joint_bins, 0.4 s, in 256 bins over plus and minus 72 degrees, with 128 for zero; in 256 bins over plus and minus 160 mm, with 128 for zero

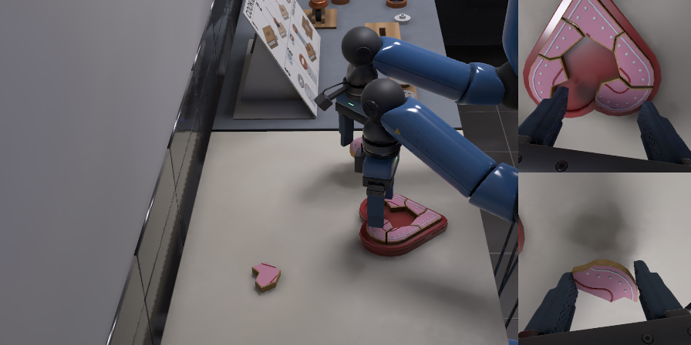R joints -4 -5 119 0 -114 140, 392 -194 61, 0 0 -100, 70 -72 0, 65. L joints -36 0 114 0 -114 23, 357 12 60, 0 0 -100, 22 97 0, 79. Torso joints 707. Base. Camera 421 1297 1014, 10 -82 -56, -100 -8 -6

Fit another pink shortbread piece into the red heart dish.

116 127 129 128 128 135 169 153 140 114 128 131 169 255 128 128 128 128
